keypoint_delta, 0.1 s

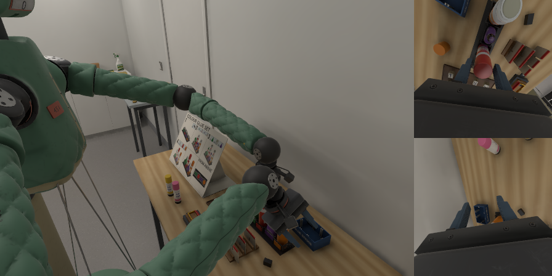R 227 547 500, 59 81 -4, -75 53 -40, 60. L 169 619 726, 0 100 0, -79 0 -61, 48. Base. Camera 756, -3 44 90, 100 7 0

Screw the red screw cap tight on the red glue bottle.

R500500500500500500500500500 L500500500527501480475500521
